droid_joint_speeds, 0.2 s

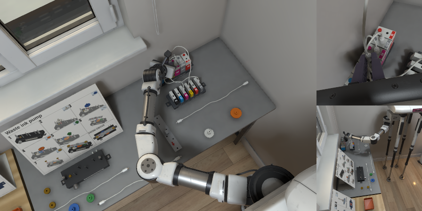R joints -52 80 90 86 -98 -45 25, 903 -44 145, 45 -57 -69, -78 -62 0, 11. Torso joints 652. Base. Camera 309 246 1245, 37 -12 -92, -49 -87 -8

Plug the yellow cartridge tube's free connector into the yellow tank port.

[-0.11, -0.08, 0.07, 0.12, 0.08, 0.05, -0.01, 1.00, 0.000, 0.000, 0.000, 0.00]
